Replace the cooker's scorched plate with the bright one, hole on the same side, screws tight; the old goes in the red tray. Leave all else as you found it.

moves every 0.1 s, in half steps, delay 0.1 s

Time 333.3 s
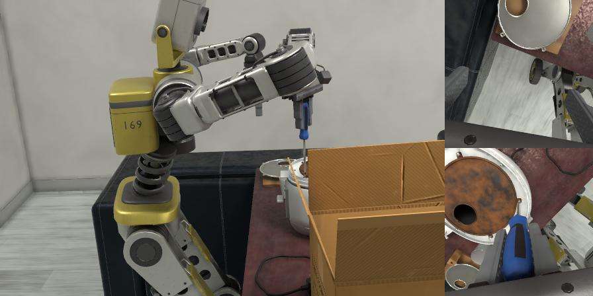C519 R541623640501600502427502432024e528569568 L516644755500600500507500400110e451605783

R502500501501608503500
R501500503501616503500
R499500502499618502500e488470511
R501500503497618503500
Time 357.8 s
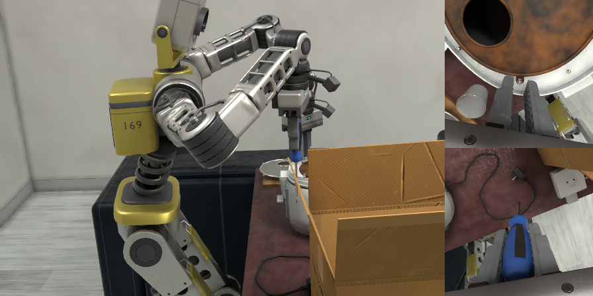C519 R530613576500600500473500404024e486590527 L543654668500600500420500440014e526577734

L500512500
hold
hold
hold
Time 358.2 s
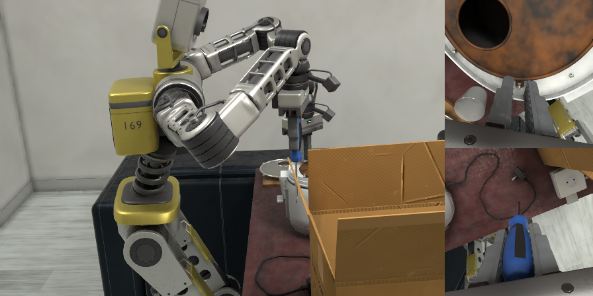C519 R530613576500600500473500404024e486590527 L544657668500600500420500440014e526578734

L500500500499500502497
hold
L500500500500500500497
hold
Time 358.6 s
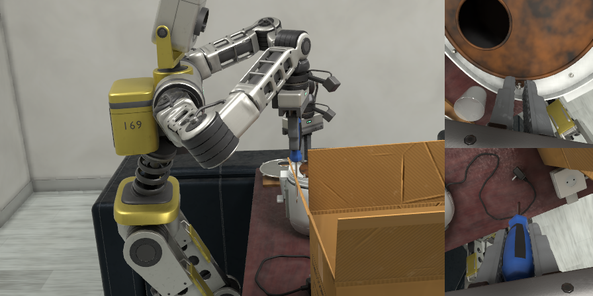C519 R530613576500600500473500404024e486590527 L544657668499600500420500440006e526578734

L500500500500500500497
hold
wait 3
L500500500500498500507
hold
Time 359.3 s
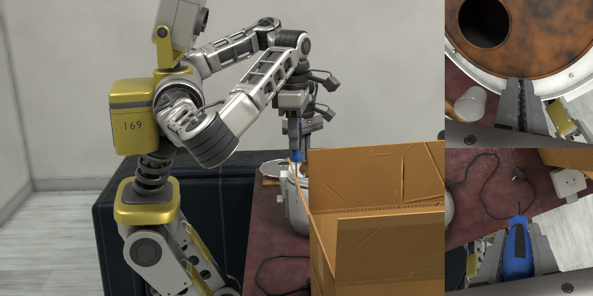C519 R530613576500600500473500404024e486590527 L544657668500600500420500440005e526578734

L500500500500500500500
hold
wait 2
L500500500500456500500e497486495
L500500500500410500500
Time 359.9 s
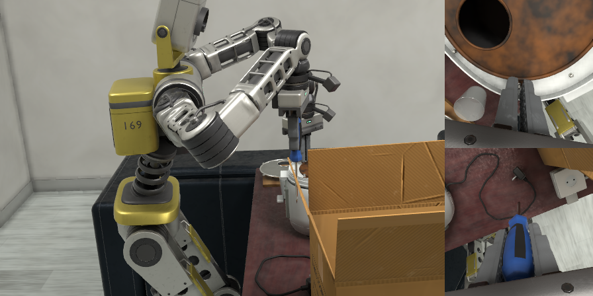C519 R530613576500600500473500404024e486590527 L544657668500600500421500439005e526578734

L500500500500394500500
L500498500500400500500e496482492
L500496500502436501500
L500492500
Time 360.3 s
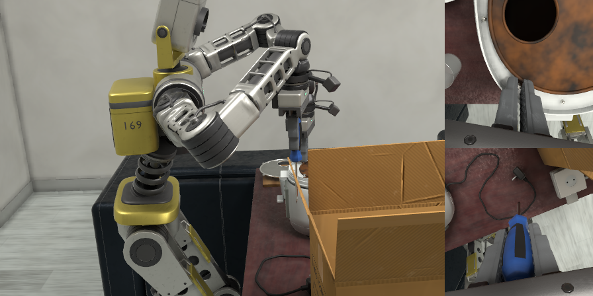C519 R530613576500600500473500404024e486590527 L544657668500600499478499402005e526575733

L500490500
hold
hold
hold
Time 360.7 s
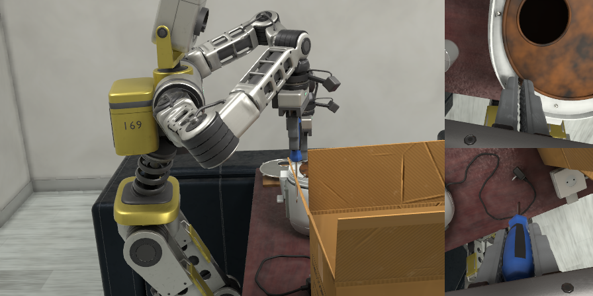C519 R530613576500600500473500404024e486590527 L544655668500600500488500401005e525573732

L498486506
L495472515500502500500
L490476539500512500500
L485488560500526500500
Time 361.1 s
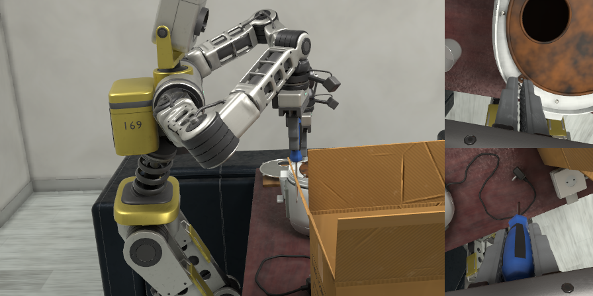C519 R530613576500600500473500404024e486590527 L543651670500600500486500401005e523572737

L481496582500534500500
L477496595500536500500e447504588
L475498601500538500500e436506591
L473498600500538500500e431516585
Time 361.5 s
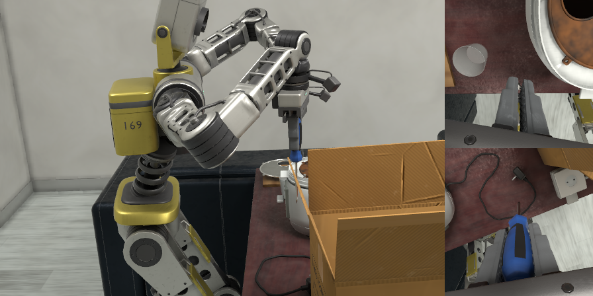C519 R530613576500600500473500404024e486590527 L539650686500600500466500406005e516572750

L474498603502538501500e424522583
L474498603502538501500e415524578
L475498601502540501500
L475498601502540501500
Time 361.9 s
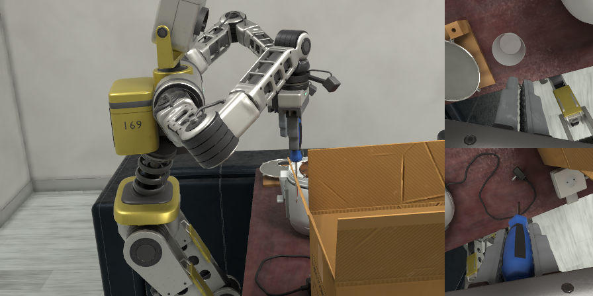C519 R530613576500600500473500404024e486590527 L534650708500600500441500420005e499577769

L475498601500538500500
L475498601500538500500
L475500601502538501500
L477506602502540501500
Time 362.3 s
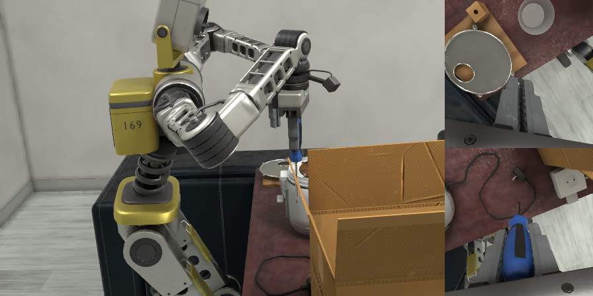C519 R530613576500600500473500404024e486590527 L527649732500600499418500443005e472590782

L480528592502540501500
L481554582502540501500
L484574571502540501500
L485582562502540501500
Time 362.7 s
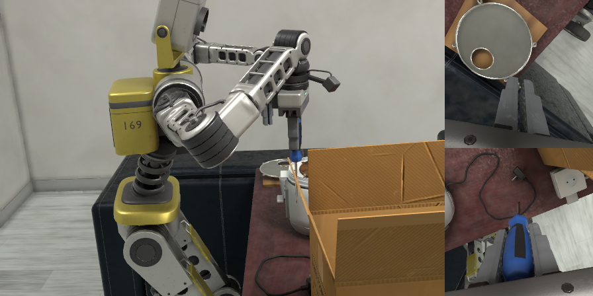C519 R530613576500600500473500404024e486590527 L523656749500600499406499466005e460599784

L486584558503540499500
L487580555501536498500
L489570543500528500500
L493558529500520500500
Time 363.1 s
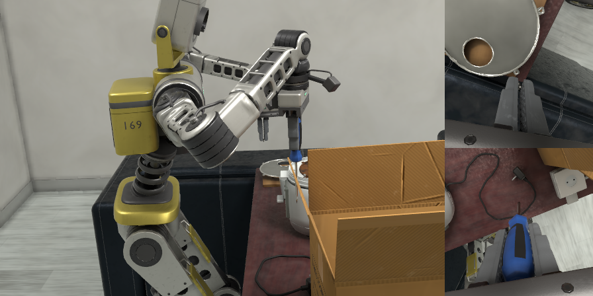C519 R530613576500600500473500404024e486590527 L520673762500600500400500494005e453603784

L497548516501512498500
L498540506
L500524500
hold
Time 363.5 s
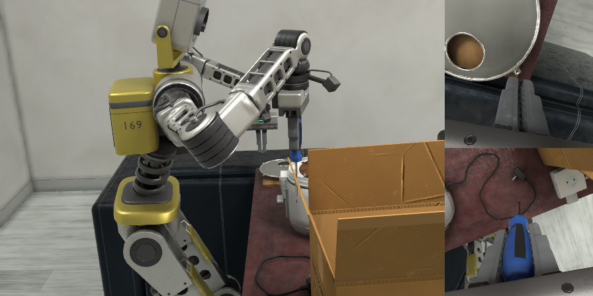C519 R530613576500600500473500404024e486590527 L519685766500600500400500504005e454602784

hold
hold
hold
L502514501
L502530501
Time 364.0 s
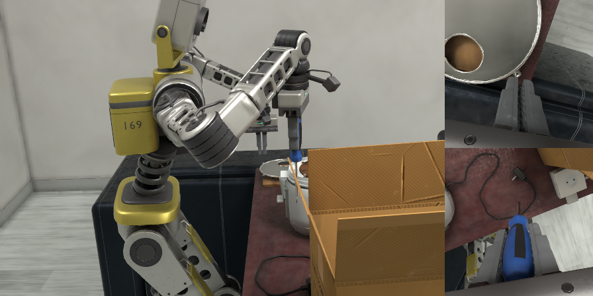C519 R530613576500600500473500404024e486590527 L519686766500600500400500504005e455602784

L502530501
L500520500
L500510500
L500504500
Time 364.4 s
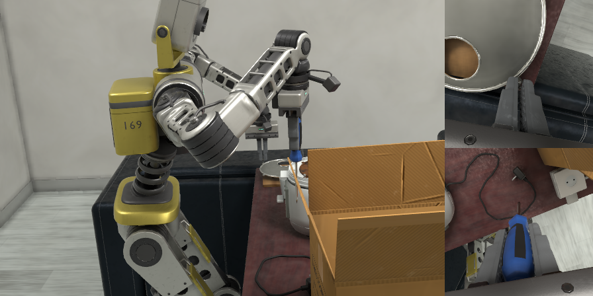C519 R530613576500600500473500404024e486590527 L519691766500600500400500504005e458601784

hold
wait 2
L502500501
L502504501
L502506501
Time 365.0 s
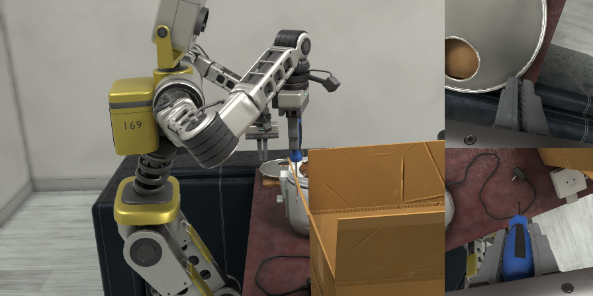C519 R530613576500600500473500404024e486590527 L519692766500600500400500504005e459601784

L500508500
L498506499
L498506499
hold
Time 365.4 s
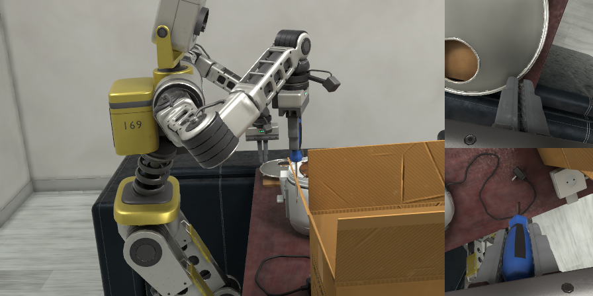C519 R530613576500600500473500404024e486590527 L519693766500600500400500504005e460601784

L500502500
hold
hold
L500500500500500500510
L500500500500500500509
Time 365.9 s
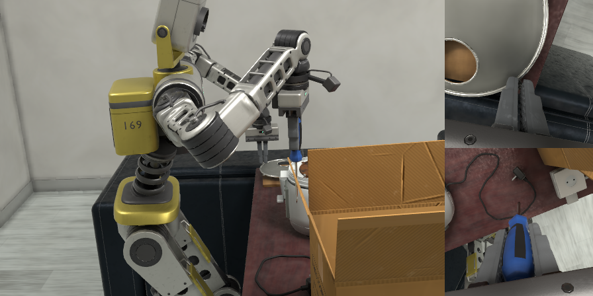C519 R530613576500600500473500404024e486590527 L519694766500600500400500504005e460601784

hold
hold
hold
hold
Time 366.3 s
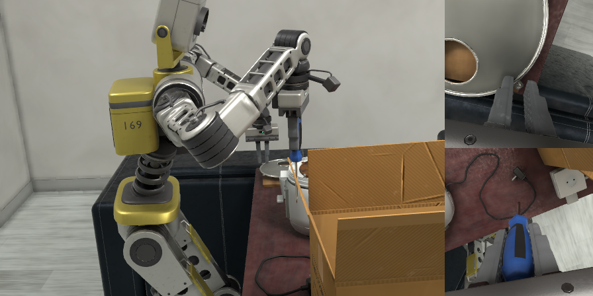C519 R530613576500600500473500404024e486590527 L519694766500600500400500504014e460601784

hold
L500472500
L503442497
L508418488500506500500
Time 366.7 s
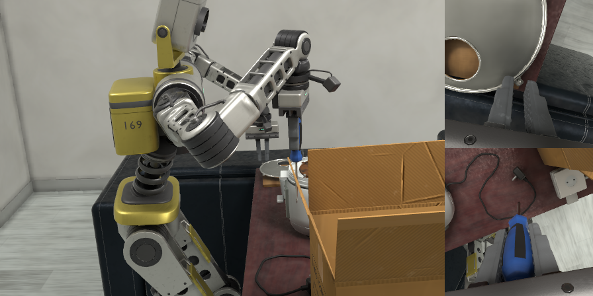C519 R530613576500600500473500404024e486590527 L519689766500600500400500504014e459601784

L516408476499514502500
L525408462499520502500
L528410450500524500500
L531412447500526500500
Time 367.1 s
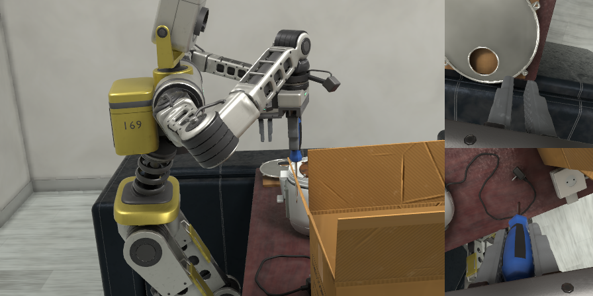C519 R530613576500600500473500404024e486590527 L523670760500600500401500515014e456601784

L532414445500526500500
L535422440500526500500
L540434433500528500500
L546458420499528502500
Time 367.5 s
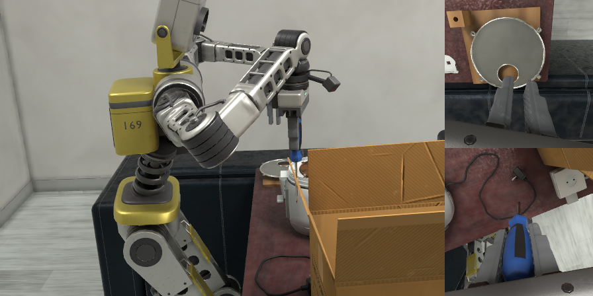C519 R530613576500600500473500404024e486590527 L532651745500600500407500537014e470594783

L553480412499526502500
L554494408498526499500
L554500408498526499500
L554502408500526500500
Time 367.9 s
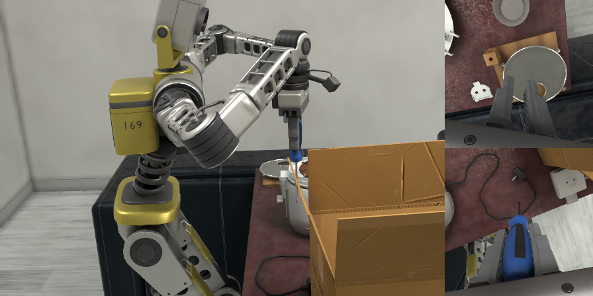C519 R530613576500600500473500404024e486590527 L542648728500600500415500553014e486588778

L554502408500526500500
L554500408499526497500
L554500408499526497500
L554500408498526499500
